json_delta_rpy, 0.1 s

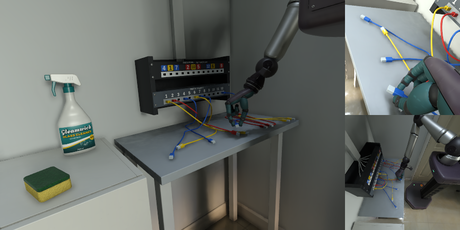R 394 15 841, -14 16 -98, 74 67 0, 3, tips 15 34 124, 16 59 125, 7 45 62, -10 43 56, -22 42 51. Base. Camera -43 588 1031, 82 -53 -20, -56 -83 -8

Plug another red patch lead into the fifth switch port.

{"arm": {"position": {"x": -0.2, "y": 5.5, "z": -2.2}, "rotation": {"roll": -0.1, "pitch": -0.1, "yaw": -0.9}, "grip": 0.00}}
